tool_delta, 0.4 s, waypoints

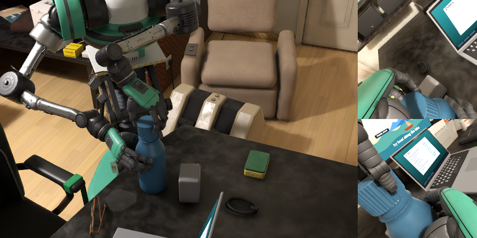R -114 843 995, 94 35 2, 2 -1 -100, 78, tips 15 3 125, 21 96 126, 4 96 125, -12 95 122, -28 92 108. L -116 742 985, 0 100 1, -90 0 44, 50, tips 14 -15 124, 21 -78 125, 4 -82 125, -13 -77 122, -28 -75 109. Camera 979, -2 59 81, 100 3 0

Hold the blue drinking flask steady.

R500500500500500500485t502539494i499478501m501486499r501493501l500500500 L499500510500500500485t502461488i499521495m501514497r501506499l500500500
